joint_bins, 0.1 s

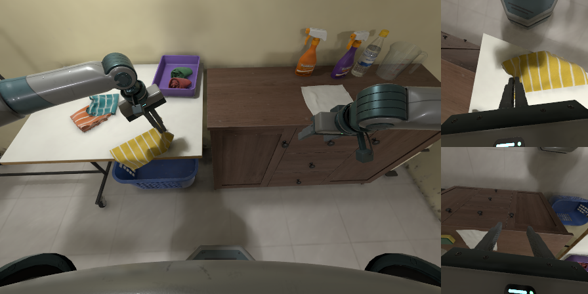R joints 92 65 -106 142 55 -77 -95, 497 -298 949, 42 0 -91, 4 100 1, 70. L joints 73 48 -84 110 77 -78 -87, 582 218 885, 9 -15 -99, -51 85 -17, 4. Torso joints 731. Base. Head 0 56. Camera 126 0 1443, 56 0 -83, 0 -100 0

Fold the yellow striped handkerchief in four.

128 128 128 128 128 128 128 139 127 132 130 131 129 131 127 11 128 128 128 128 128 128
